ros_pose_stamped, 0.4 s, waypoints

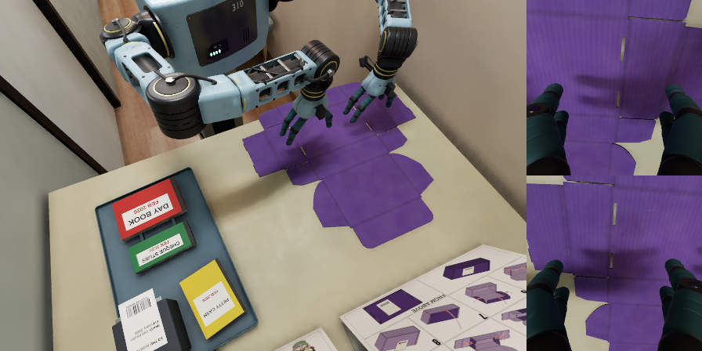R 395 58 98, 0 -1 -100, 18 98 -1, 112, tips 19 -66 131, 19 66 131, -19 66 131, -19 -66 131. L 438 280 67, 0 0 -100, 20 98 0, 112, tips 19 66 131, 19 -66 131, -19 -66 131, -19 66 131. Base. Camera 716 -313 706, -40 26 -88, 60 80 -3
right_pose: {position: {x: 0.3953, y: 0.0585, z: 0.0980}, orientation: {x: -0.088, y: -0.996, z: 0.003, w: 0.001}}
right_gripper: {position: 0.1117}
right_thumb: {thumb_x: 0.0186, thumb_y: -0.0659, thumb_z: 0.1311}
right_index: {index_x: 0.0186, index_y: 0.0657, index_z: 0.1312}
right_middle: {middle_x: -0.0186, middle_y: 0.0657, middle_z: 0.1312}
right_ring: {ring_x: -0.0186, ring_y: -0.0657, ring_z: 0.1312}
left_pose: {position: {x: 0.4378, y: 0.2795, z: 0.0672}, orientation: {x: -0.099, y: -0.995, z: 0.000, w: 0.000}}
left_gripper: {position: 0.1117}
left_thumb: {thumb_x: 0.0186, thumb_y: 0.0660, thumb_z: 0.1311}
left_index: {index_x: 0.0186, index_y: -0.0661, index_z: 0.1310}
left_middle: {middle_x: -0.0186, middle_y: -0.0661, middle_z: 0.1310}
left_ring: {ring_x: -0.0186, ring_y: 0.0660, ring_z: 0.1311}
base: {forward: 0.0000, left: 0.0000, turn_left: 0.000}

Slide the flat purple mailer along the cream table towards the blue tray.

right_pose: {position: {x: 0.3885, y: 0.0758, z: 0.0234}, orientation: {x: -0.126, y: -0.992, z: -0.001, w: 0.000}}
left_pose: {position: {x: 0.4396, y: 0.2692, z: 0.0214}, orientation: {x: -0.128, y: -0.992, z: 0.001, w: 0.001}}
